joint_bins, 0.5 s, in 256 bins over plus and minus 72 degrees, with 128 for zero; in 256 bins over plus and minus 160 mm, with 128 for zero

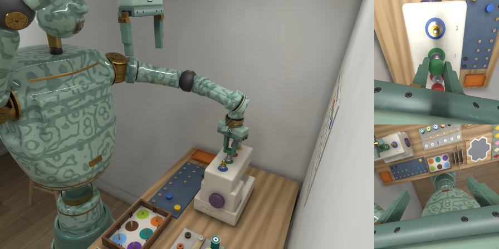R joints 149 -1 -104 57 -90 137 -172, 382 11 712, 6 0 -100, 0 -100 0, 110. L joints 76 45 -73 76 114 -112 -40, 541 326 281, 0 -1 -100, -97 26 0, 27. Torso joints 429. Base. Camera 801 -520 847, -42 78 -46, 87 50 4

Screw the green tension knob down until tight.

128 128 128 128 128 128 128 255 120 126 141 128 126 119 28 41 128 128 128 128
